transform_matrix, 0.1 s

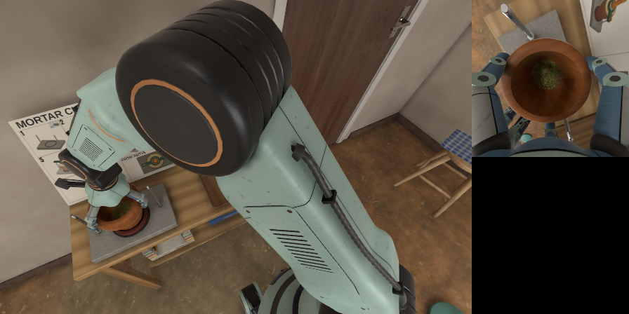R 396 397 131, 14 23 -96, 67 -74 -8, 126, tips 0 -75 147, 56 33 148, -63 36 147. Base. Camera 39 183 706, 54 -22 -82, -38 -93 0
matrix: 0.729 0.670 0.139 0.396 0.634 -0.738 0.230 0.397 0.257 -0.079 -0.963 0.131; gripper: 0.126; thumb: 0.000 -0.075 0.147; index: 0.056 0.033 0.148; middle: -0.063 0.036 0.147
base: 0.000 0.000 0.000

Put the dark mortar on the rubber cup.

matrix: 0.737 0.662 0.134 0.395 0.627 -0.744 0.232 0.397 0.253 -0.087 -0.963 0.127; gripper: 0.111; thumb: -0.003 -0.044 0.150; index: 0.030 0.015 0.147; middle: -0.022 0.001 0.145
